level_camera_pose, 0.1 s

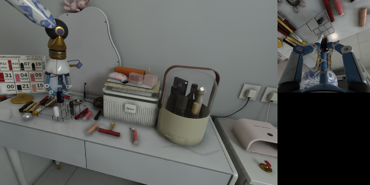R -324 270 574, -10 99 1, 32 4 -95, 20, tips 0 -18 146, 16 9 147, -15 8 147. Base. Camera 419, 3 39 92, 100 -9 0
R419567393490599501532504405020t500500500i500500500m500500500 B500500500

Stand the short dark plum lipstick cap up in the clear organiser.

R419568394489599501532505405005t500503499i494497497m506497497
